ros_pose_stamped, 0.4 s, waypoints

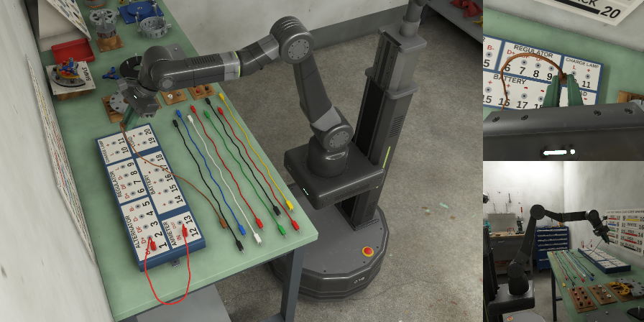R 716 -122 185, 55 -4 -83, 25 -94 21, 11. Base. Camera 826 958 1146, -27 -62 -74, -91 42 -1
pose: {position: {x: 0.7161, y: -0.1223, z: 0.1846}, orientation: {x: 0.945, y: 0.154, z: 0.282, w: 0.066}}
gripper: {position: 0.0109}
base: {forward: 0.0000, left: 0.0000, turn_left: 0.000}

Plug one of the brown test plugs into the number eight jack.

pose: {position: {x: 0.7499, y: -0.0674, z: 0.1437}, orientation: {x: 0.925, y: 0.005, z: 0.381, w: 0.006}}
gripper: {position: 0.0000}
